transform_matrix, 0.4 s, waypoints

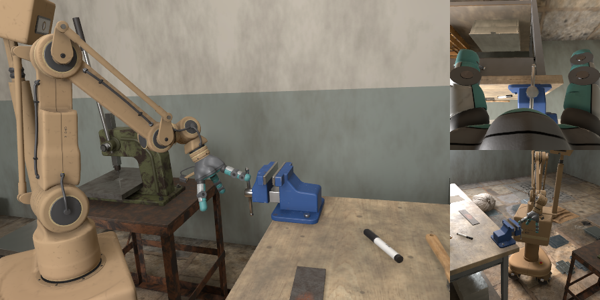R 480 20 949, 34 -33 -88, 93 29 25, 133, tips 0 -80 120, 70 40 120, -84 49 108. Camera 77 -1002 1361, 37 90 -25, 91 -40 -7
matrix: -0.170 0.926 0.338 0.480 0.898 0.286 -0.334 0.020 -0.406 0.247 -0.880 0.949; gripper: 0.133; thumb: 0.000 -0.080 0.120; index: 0.070 0.040 0.120; middle: -0.084 0.049 0.108

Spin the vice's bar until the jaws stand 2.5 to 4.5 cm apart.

matrix: -0.194 0.920 0.340 0.531 0.892 0.310 -0.328 0.073 -0.407 0.240 -0.881 0.894; middle: -0.087 0.051 0.104
